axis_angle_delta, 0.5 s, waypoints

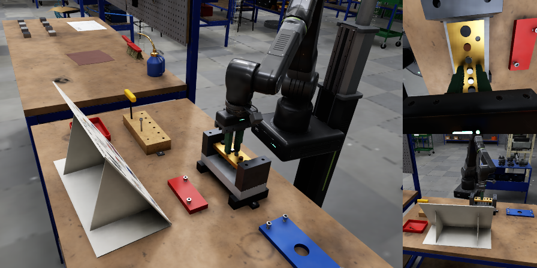R 476 257 119, 0 0 -100, 99 15 0, 22. Base. Camera 881 934 624, -35 -78 -51, -93 37 6

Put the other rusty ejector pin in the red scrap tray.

position: -0.1 0.7 2.6; rotation: 0.98 0.17 0.09 0.2
base: 0.0 0.0 0.0
